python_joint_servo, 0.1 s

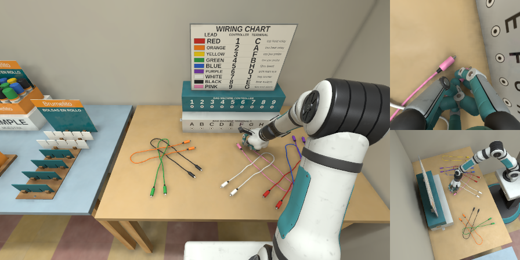R joints 17 29 112 47 30 11, 620 -75 851, 37 27 -89, 40 -91 -11, 20, tips 0 23 110, 11 -3 146, 14 22 146, 3 -4 127, 22 9 83. Torso joints 608. Base. Head 0 45. Camera 24 186 1557, 71 0 -71, 0 -100 0
arm.servo_j([0.297, 0.501, 1.963, 0.813, 0.524, 0.198])
arm.gripper.move(0.020)
arm.move_thumb(0.000, 0.023, 0.110)
arm.move_index(0.011, -0.003, 0.146)
arm.move_middle(0.014, 0.022, 0.146)
arm.move_ring(0.003, -0.004, 0.127)
arm.move_little(0.022, 0.009, 0.083)
torso.move(0.608)
base.move(0.000, 0.000, 0.000)
head.move(0.001, 0.785)

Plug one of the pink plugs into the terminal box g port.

arm.servo_j([0.298, 0.500, 1.960, 0.806, 0.528, 0.206])
arm.gripper.move(0.030)
arm.move_thumb(0.000, 0.028, 0.100)
arm.move_index(0.013, 0.003, 0.146)
arm.move_middle(0.018, 0.020, 0.146)
arm.move_ring(0.008, -0.011, 0.116)
arm.move_little(0.020, 0.007, 0.093)
